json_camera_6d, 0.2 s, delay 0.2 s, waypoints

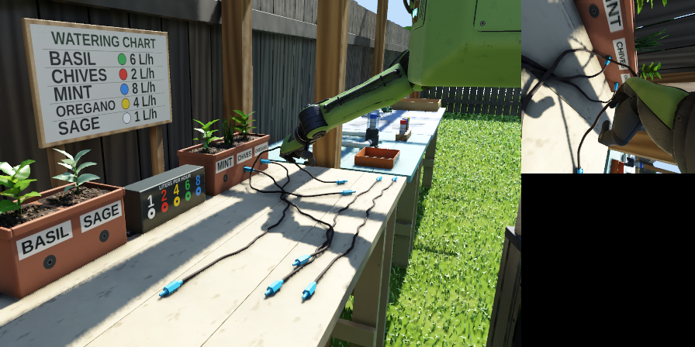R 123 -29 1240, 40 56 73, -80 -17 57, 17, tips 17 25 106, 17 69 107, 6 44 75, -10 40 66. Base. Camera 370, 0 -96 -26
{"arm": {"position": [0.123, -0.029, 1.240], "rotation": [-0.444, 0.811, -0.381, -0.803, -0.171, 0.571], "gripper": 0.017, "thumb": [0.017, 0.025, 0.106], "index": [0.017, 0.069, 0.107], "middle": [0.006, 0.044, 0.075], "ring": [-0.010, 0.040, 0.066]}, "base": [0.000, 0.000, 0.000]}

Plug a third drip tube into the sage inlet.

{"arm": {"position": [0.087, -0.020, 1.192], "rotation": [-0.455, 0.811, -0.368, -0.796, -0.185, 0.577], "gripper": 0.017, "thumb": [0.017, 0.025, 0.106], "index": [0.017, 0.069, 0.107], "middle": [0.006, 0.044, 0.074], "ring": [-0.010, 0.040, 0.066]}, "base": [0.000, 0.000, -0.001]}
